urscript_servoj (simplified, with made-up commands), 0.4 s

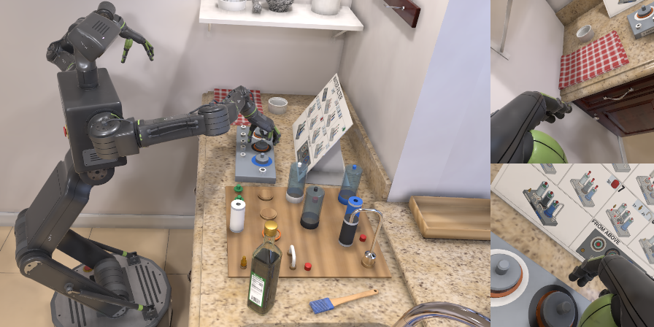R joints 100 13 -108 71 67 -72 88, 635 -67 64, 0 2 -100, 93 -38 -1, 83, tips 15 -2 125, 24 95 126, 6 96 125, -10 40 64, -21 39 59. L joints 113 107 -61 131 103 -98 27, 260 404 250, 0 -1 -100, -100 0 0, 96, tips 15 12 123, 21 -106 124, 4 -106 125, -13 -107 122, -28 -104 102. Torso joints 420. Base. Camera -95 -1439 1022, 36 74 -57, 92 -39 7
right: servoj([1.7384, 0.2296, -1.8840, 1.2437, 1.1658, -1.2585, 1.5320])
right: rq_move(35)
right: set_thumb([0.015, -0.002, 0.125])
right: set_index([0.024, 0.095, 0.126])
right: set_middle([0.006, 0.096, 0.125])
right: set_ring([-0.010, 0.040, 0.064])
right: set_little([-0.021, 0.039, 0.059])
left: servoj([1.9652, 1.8638, -1.0733, 2.2877, 1.7965, -1.7104, 0.4636])
left: rq_move(0)
left: set_thumb([0.015, 0.012, 0.123])
left: set_index([0.021, -0.106, 0.124])
left: set_middle([0.004, -0.106, 0.125])
left: set_ring([-0.013, -0.107, 0.122])
left: set_little([-0.028, -0.104, 0.102])
set_torso([0.420])
set_base([0.000, 0.000, 0.0000])

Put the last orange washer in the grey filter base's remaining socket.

right: servoj([1.8552, 0.4189, -1.8976, 1.5205, 1.2002, -1.4023, 1.6978])
right: set_index([0.024, 0.095, 0.125])
right: set_middle([0.006, 0.095, 0.125])
right: set_ring([-0.010, 0.041, 0.066])
left: servoj([1.9660, 1.8606, -1.0703, 2.2866, 1.7976, -1.7138, 0.4659])
set_torso([0.419])
set_base([0.000, 0.000, 0.0002])
